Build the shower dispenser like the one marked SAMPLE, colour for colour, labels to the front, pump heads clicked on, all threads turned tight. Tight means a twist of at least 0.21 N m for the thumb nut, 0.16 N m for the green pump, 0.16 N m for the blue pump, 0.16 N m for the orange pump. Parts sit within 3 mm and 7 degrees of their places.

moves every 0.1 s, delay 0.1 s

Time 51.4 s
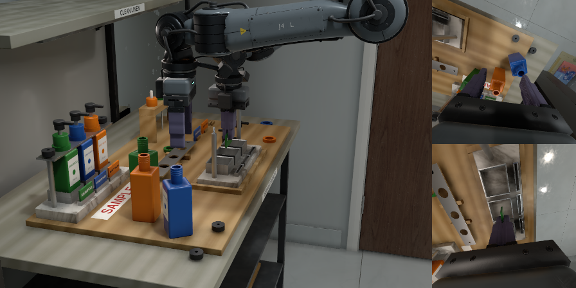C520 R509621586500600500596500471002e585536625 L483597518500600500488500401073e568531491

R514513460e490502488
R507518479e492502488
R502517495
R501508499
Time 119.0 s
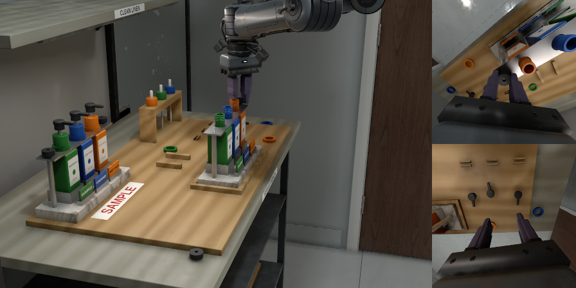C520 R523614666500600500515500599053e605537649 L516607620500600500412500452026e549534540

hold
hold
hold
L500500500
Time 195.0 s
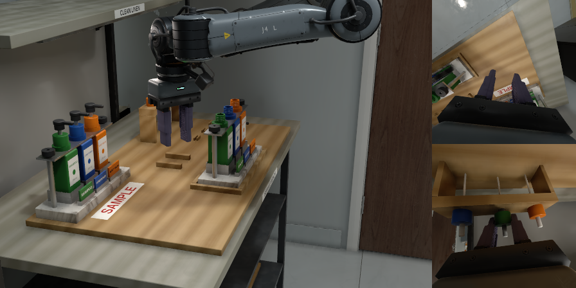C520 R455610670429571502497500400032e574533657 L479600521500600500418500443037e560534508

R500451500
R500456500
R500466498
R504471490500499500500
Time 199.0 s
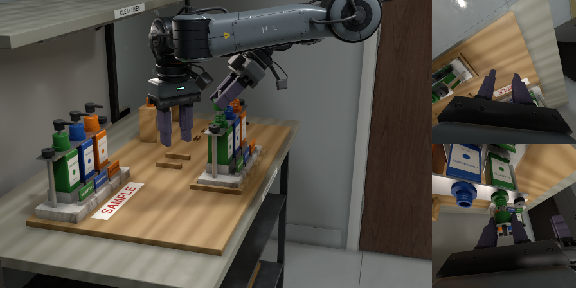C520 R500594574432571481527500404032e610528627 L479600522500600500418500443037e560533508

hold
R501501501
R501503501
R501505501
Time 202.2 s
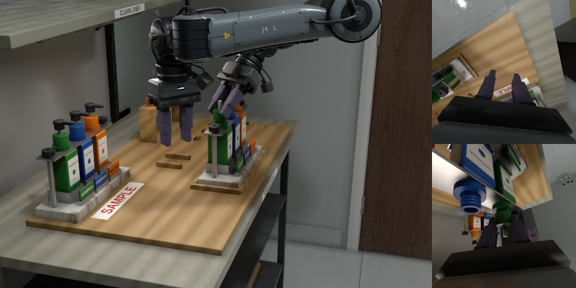C520 R501601573449571451569500428032e599531648 L479600522500600500418500443037e560534508

hold
hold
hold
hold
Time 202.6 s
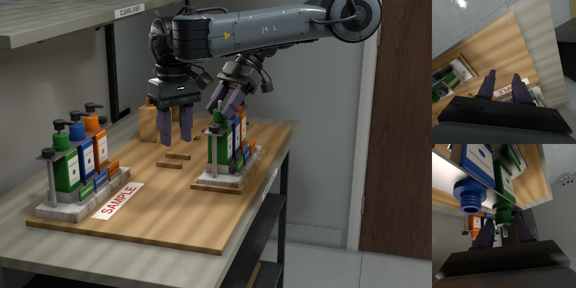C520 R501601573449571451569500428044e599531648 L479600522500600500418500443037e560533508

R500500500502498499500
R501501500506492494500
R502502500511486490500
R502502501517481487500
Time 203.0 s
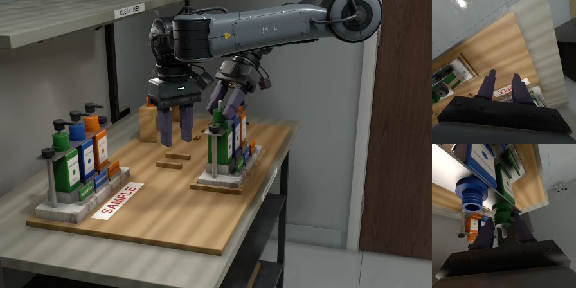C520 R501601573457577452575500433044e596531649 L480600522500600500418500443037e560533508

R503501501521478486500
R502501503523476487500
R502501504525476488500
R502501503526476491500
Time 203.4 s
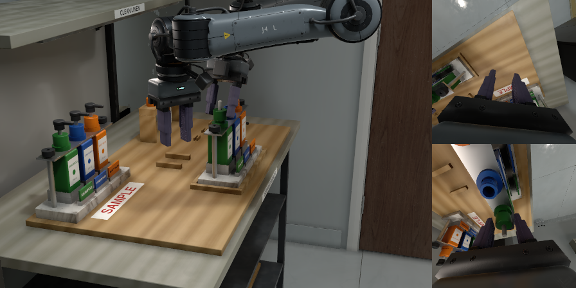C520 R502602574487595471592501462044e579536644 L479600522500600500418500443037e560533508

R501501502523472494500
R501501502517464498500
R500500500510455500500
R500500501505449500500e486499492
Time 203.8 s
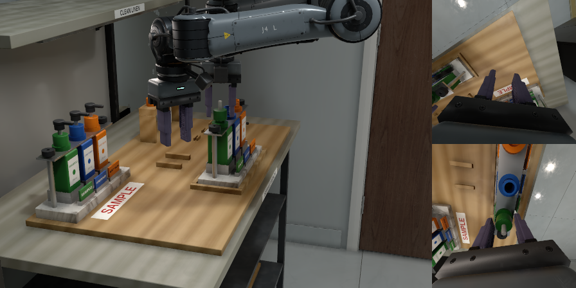C520 R503602575499600498600501510044e565537630 L479600521500600500418500443037e560533508

R500500500501446500500e496499496
R501500500500444499500e500500498
R501500500500444500500e501500498
R500500499500444500500e500500500
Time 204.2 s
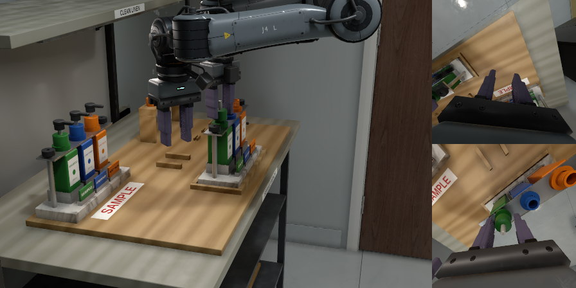C520 R502602575500600500560500580044e562537628 L479600522500600500418500443037e560533508

R500500500500444500500e501500500
R500500500500444500500e500500500
R500500500500444500500e500500500
R500500500500443500500e500500500
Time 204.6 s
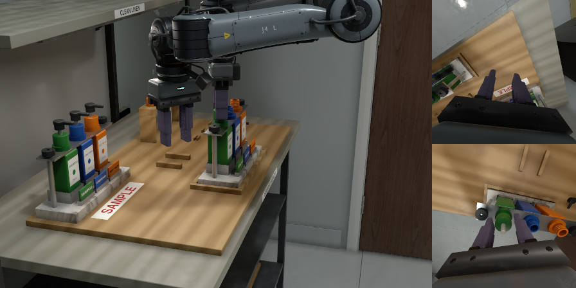C520 R503602575500600500479500598044e562537628 L479600522500600500418500443037e560533508

R500500500500447500500e501500500
R500500500500456500500e500500501
R500500500500469500500
R500500500500484500500
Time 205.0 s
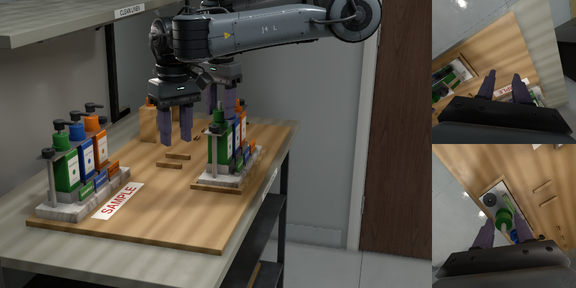C520 R503602575500600500420500560044e562537628 L479600522500600500418500443037e560533508

hold
hold
hold
R500500500500501500483
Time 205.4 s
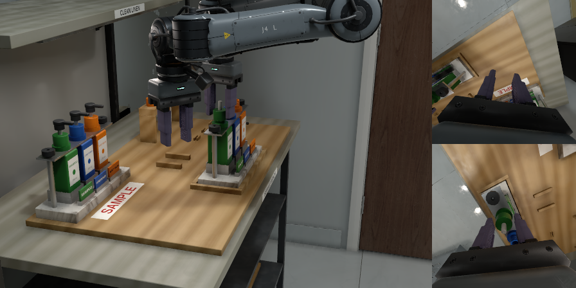C520 R503602575500600500415500552044e561537628 L479600522500600500418500443037e560533508

hold
hold
hold
hold
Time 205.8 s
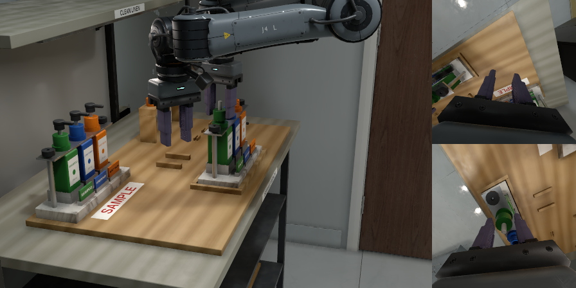C520 R503602575500600500415500553040e561537628 L479600522500600500418500443037e560533508

hold
hold
R500500500500500500492
R500500500500505500500
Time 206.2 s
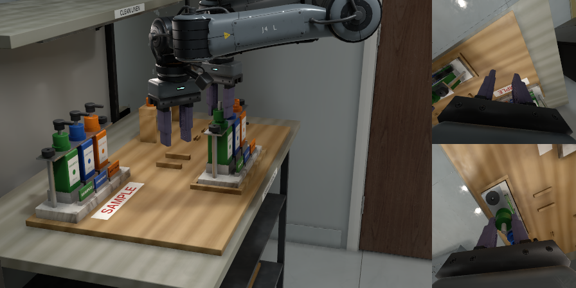C520 R503602575500600500415500553032e561537628 L479600522500600500418500443037e560533508

R500500500500518500500
R500500500500533500500
R500500500500546500500
R500500500500553501500
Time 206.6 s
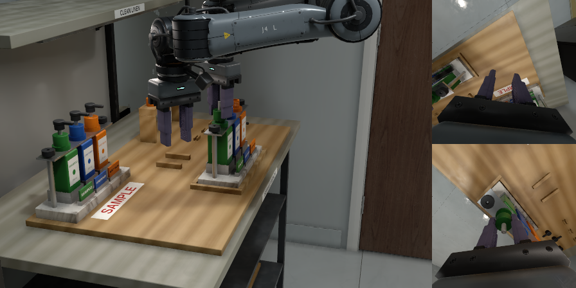C520 R503602575501600500439500580032e563537628 L479600522500600500418500443037e560533508

R500501500500556501500
R499501501500556500500
R499500501500556500500
R500501500501556501500
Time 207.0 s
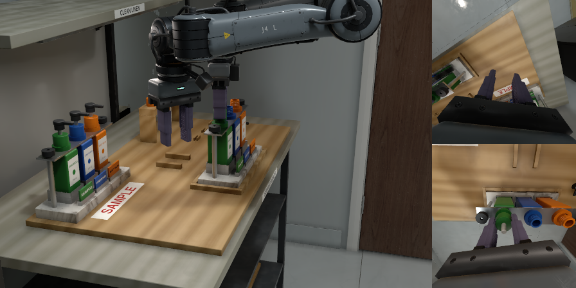C520 R503602575501600499520500598032e569537629 L479600521500600500418500443037e560533508

R500501500501556501500
R499501501500557500500
R500501501500557500500
R500501501501556500500
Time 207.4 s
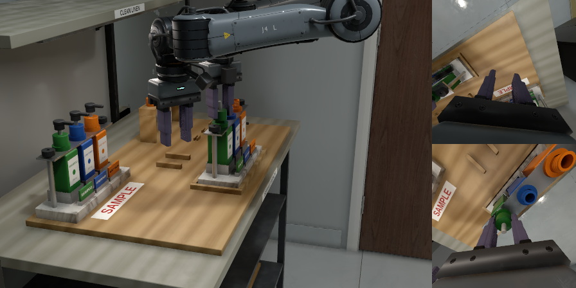C520 R503602575500600499587500549032e573537630 L479600521500600500418500443037e560533508

R500501501501556500500
R500501501501556500500
R500501501501556500500
R500501501500556500500
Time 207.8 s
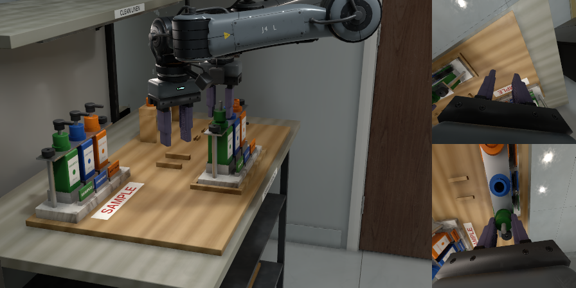C520 R503602575500600500594500466032e574537631 L479600521500600500418500443037e560533508

R500501501500556500500
R500501501501557500500
R500501501500557500500e493501491
R500501501500556500500
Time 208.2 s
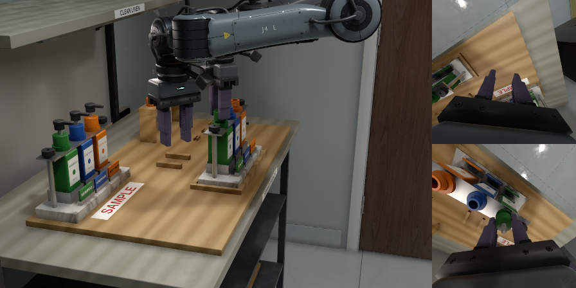C520 R502603575500600500535500406032e573537629 L479600521500600500418500443037e560533508

R500500500501556500500
R500501500500556500500
R500501500500556500500
R500500500500556500500
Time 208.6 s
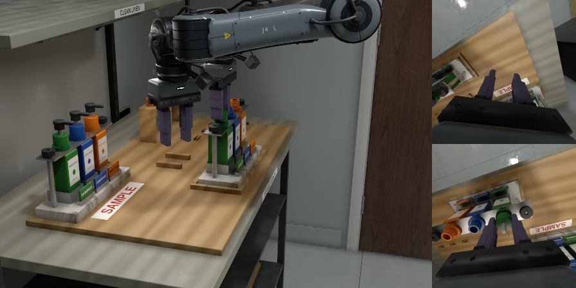C520 R502603575500600500452500412032e570538624 L479600522500600500418500443037e560534509

R500500500500556500500e497498487
R500501500501556500500e498498493
R500500500500556500500e499499498
R500500500500556500500e500500500
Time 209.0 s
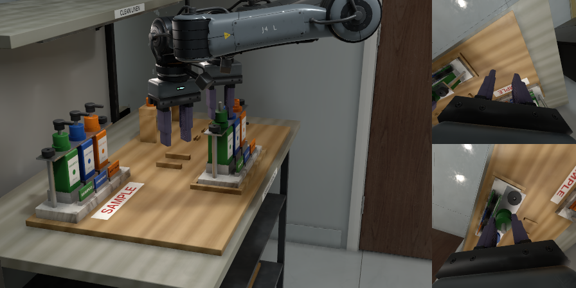C520 R503603575500600500402500478032e569537619 L479600522500600500418500443037e560533508

R500500500500557500500e500500500
R500501500500557500500e501500499
R500501500500556500500e500500499
R500500500500553500500e501500500
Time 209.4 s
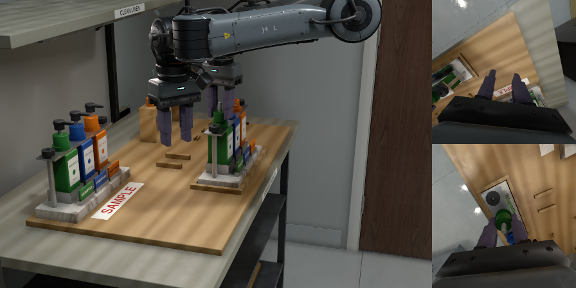C520 R503603575500600500420500560032e569537618 L479600522500600500418500443037e560534508

R500500500500544500500e501499500
R500500500500532500500
R500500500500516500500
hold
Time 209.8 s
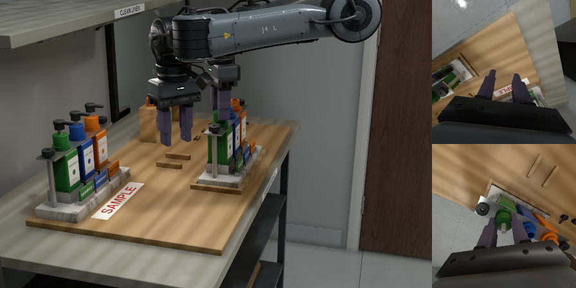C520 R503603575500600499466501594032e569537617 L479600522500600500418500443037e560533508

hold
R499500500500500500512
hold
hold
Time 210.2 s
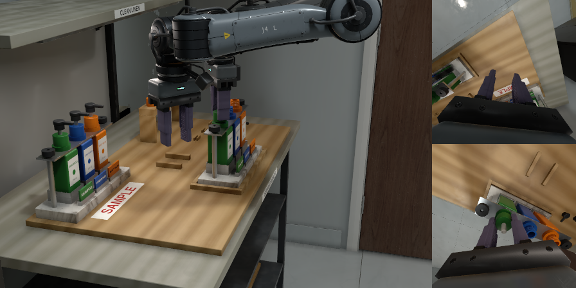C520 R503603575501600500467501594032e569537617 L480600522500600500418500443037e560533508

hold
hold
hold
R501500500500495500500
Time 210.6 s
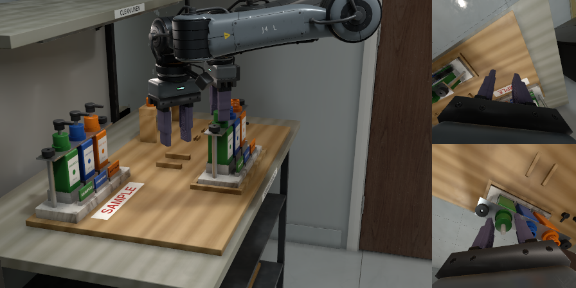C520 R502603575501600500467500594044e569537617 L479600522500600500418500443037e560533508

R500500500500482500500
R500500500500467500500
R500500500500455500500
R500500500500448501500
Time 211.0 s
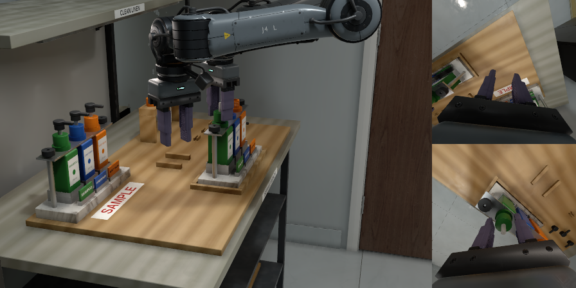C520 R503603575501600500436500577044e569537620 L479600522500600500418500443037e560533508

R500500501500445501500
R500500500500445500500
R500500500500445499500
R500500500499445500500
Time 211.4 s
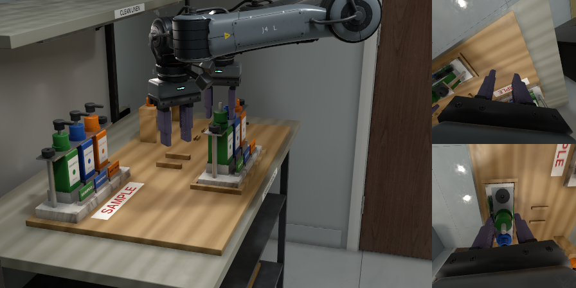C520 R502603575500600501400500504044e571538626 L479600522500600500418500443037e560533508

R500500500499445500500
R500500500500445500500
R500500500500445500500
R500500500500445500500
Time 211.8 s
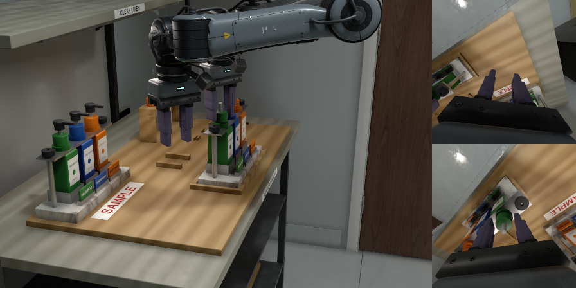C520 R502603575500600501439500421044e573538630 L479600522500600500418500443037e560533508

R500500500500445500500
R500500500500445499500
R500500500500445499500
R500500499499445500500
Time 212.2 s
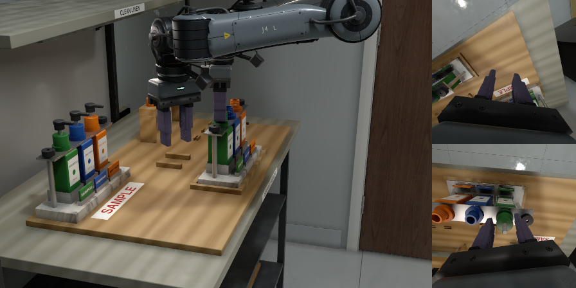C520 R503603575500600501508501400044e573538631 L479600522500600500418500443037e560533508

R500500500499445500500
R500500500500445500500
R500500500500445500500
R500500500500445500500e487500496
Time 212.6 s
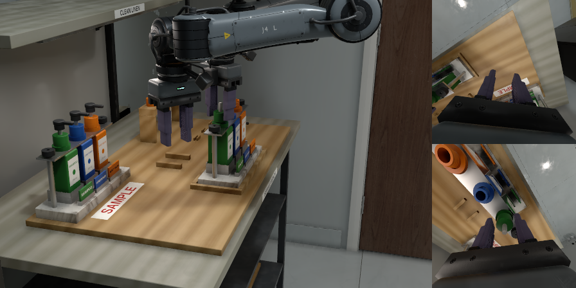C520 R502603575499600500580500439044e572538631 L479600522500600500418500443037e560533508

R500500500500445500500
R499500500500445500500
R501500500501445499500
R500500499500445500500
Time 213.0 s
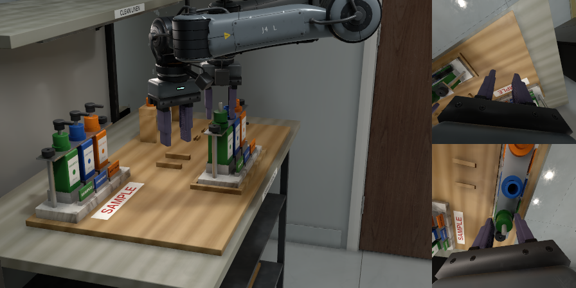C520 R503603575500600500598500519044e566538630 L479600522500600500418500443037e560534508

R499500499500445500500e484498500
R500500501501445500500e493499499
R501500500500445499500e499500498
R501500500500445499500e501500498
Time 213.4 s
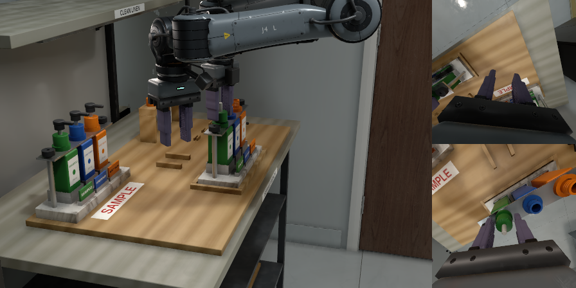C520 R502603575500600500551500586044e560537630 L479600522500600500418500443037e560534508

R500500500500445500500e501500500
R500500500500444500500e500500500
R500500500500444500500e500500500
R499500500500448500500e499500500
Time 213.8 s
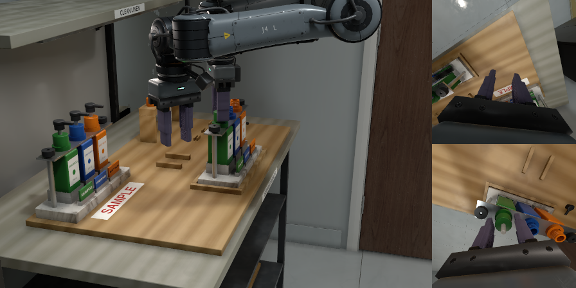C520 R503603575500600500469500595044e560537629 L480600522500600500418500443037e560533508

R500500500500457500500e500500500
R500500500500469500500e501500500
R500500500500485500500
R500500500500496500500
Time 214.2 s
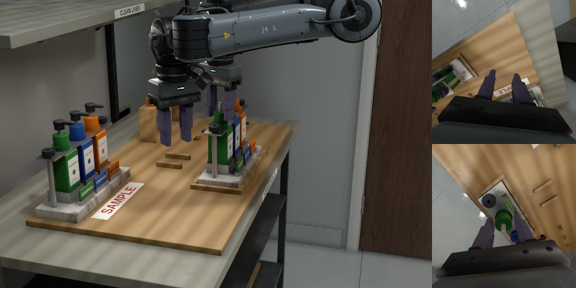C520 R503603575500600500423500564044e560537629 L479600522500600500418500443037e560533508

R500500500
hold
R500500500500500500482
hold
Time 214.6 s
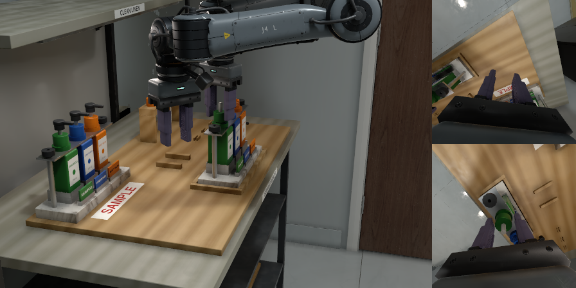C520 R503603575500600500422500563044e560537629 L479600522500600500418500443037e560533508

hold
hold
hold
hold
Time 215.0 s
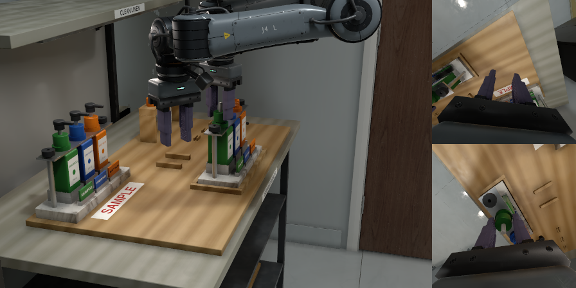C520 R503603575500600500422500563033e560537629 L479600522500600500418500443037e560533508

hold
hold
R500500500500505500492
R500500500500518500500
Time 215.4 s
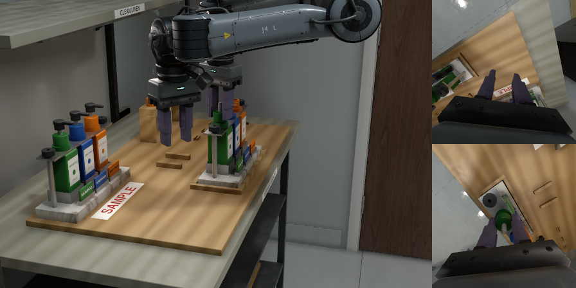C520 R502603575500600500423500563032e560537629 L479600522500600500418500443037e560533508

R500500500500532500500
R500500500500544500500
R500500500500551500500
R500500500500554501500
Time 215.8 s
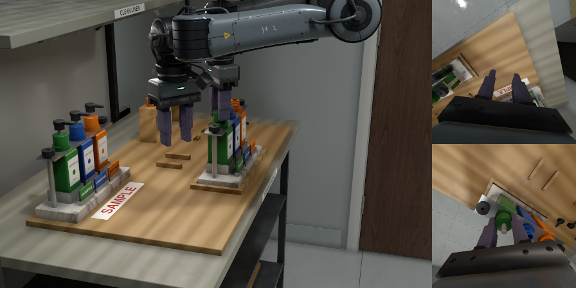C520 R502603575501600500466500594032e564537629 L479600522500600500418500443037e560533508

R500500500500554501500
R500500500500554501500
R500500500500553501500
R499500500500553501500
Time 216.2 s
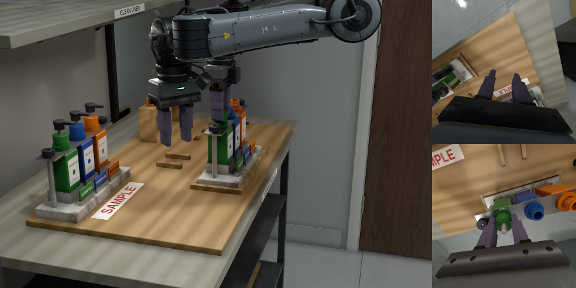C520 R503603575500600500546500589032e570538630 L480600522500600500418500443037e560533508

R499500500500554500500
R499500500500554500500
R500500500500554501500
R499500500500554501500
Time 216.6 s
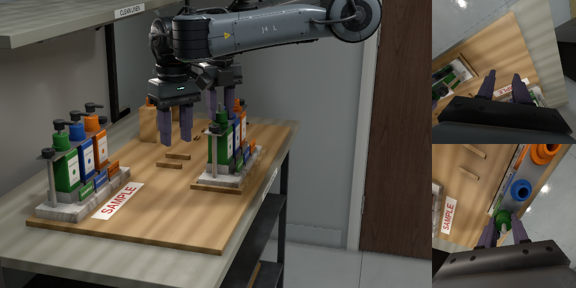C520 R503603575501600500596499527032e573538630 L479600522500600500418500443037e560533508

R499500500500554500500
R499500500500554500500
R500500500501553501500
R499500501501553501500
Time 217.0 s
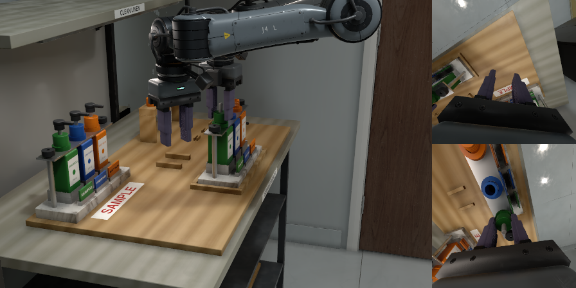C520 R503604575500600500585499447032e574538630 L479600522500600500418500443037e560533508

R499500501500554500500
R499500500500554500500
R500501500501554500500e494500490
R500501501501554500500
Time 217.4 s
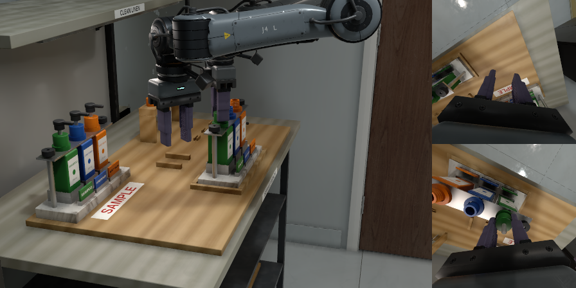C520 R503604575500600499519499402032e573538628 L480600522500600500418500443037e560533508

R500500501501554500500
R500500501501554500500
R500500500501554500500
R500500501501554500500
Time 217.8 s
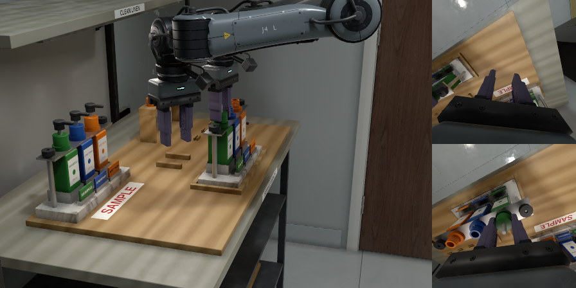C520 R503604575500600500441500419032e571537622 L479600521500600500418500443037e560533508

R500501501501554500500e496498486
R500501500501554500500e497499494
R500500501500552500500e498500500
R500500501500547500500e499500499
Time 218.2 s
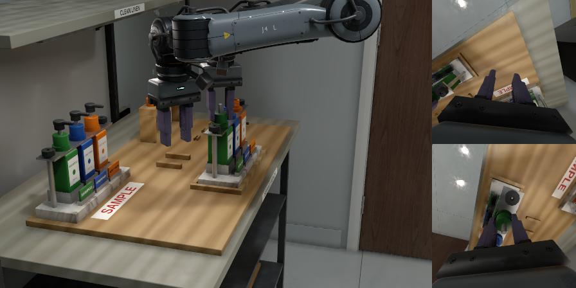C520 R503604575500600500401500488032e570537617 L479600521500600500418500443037e560533508

R500500500500544500500e499500499
R500500500500543500500e499500500
R500500500500543500500e500500500
R500500500500545500500e501499498
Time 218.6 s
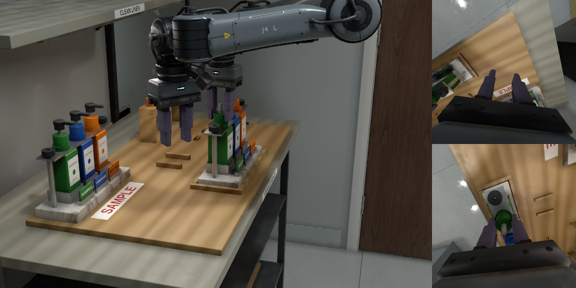C520 R503604575500600500413500550033e570537617 L479600521500600500418500443037e560534508

R499500500500538500500e501499497
R499500500500521500500
hold
hold
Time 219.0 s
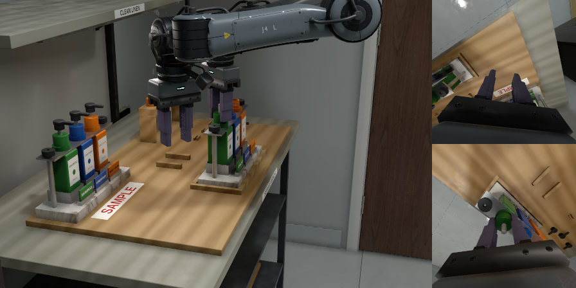C520 R503604575501600500441500581032e570536616 L480600522500600500418500443037e560533508

hold
hold
hold
R499500500
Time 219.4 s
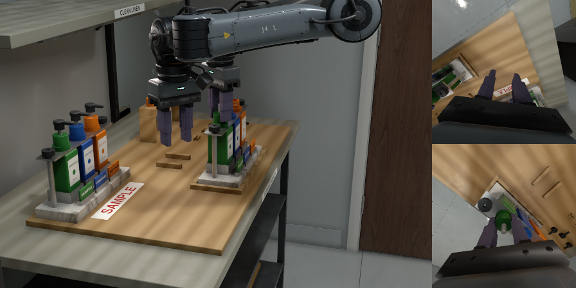C520 R503604575501600500441500581032e570536616 L480600521500600500418500443037e560533508

hold
hold
R499500500500502501516
hold
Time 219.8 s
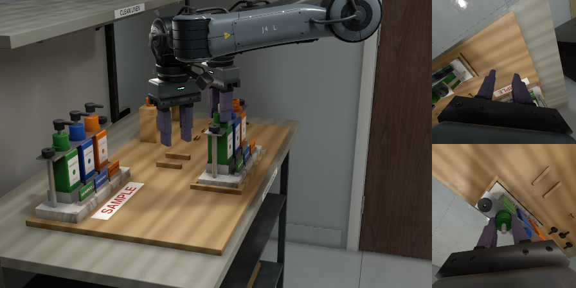C520 R503604575501600500441500581032e570536616 L480600522500600500418500443037e560533508

hold
R499500500500501500500
hold
hold
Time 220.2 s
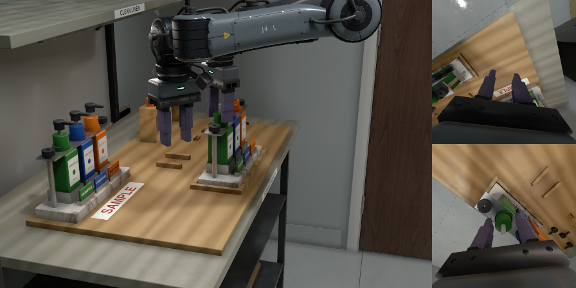C520 R502604575500600500442500582048e570536616 L479600522500600500418500443037e560533508

hold
Re500502511
Re501503517
Re502502516
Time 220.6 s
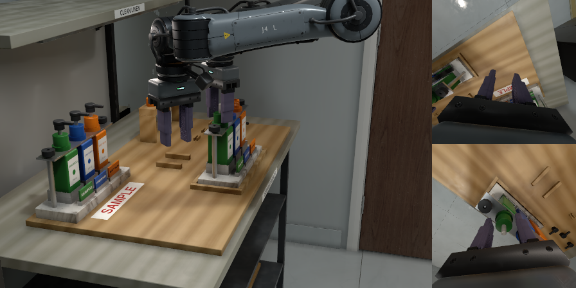C520 R502604575500600500442500582048e570537617 L479600521500600500418500443037e560533508

Re503501513
Re504501512
hold
R501500501500494500500e504500508
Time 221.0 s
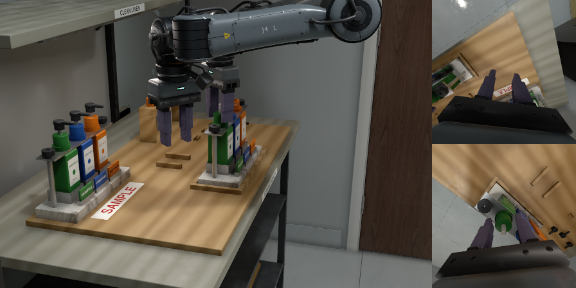C520 R502604575500600500442500582048e571538624 L479600522500600500418500443037e560534508

R500499499500484500500
R500500501500474500500
R500499500499465500500
R501496500499461500500
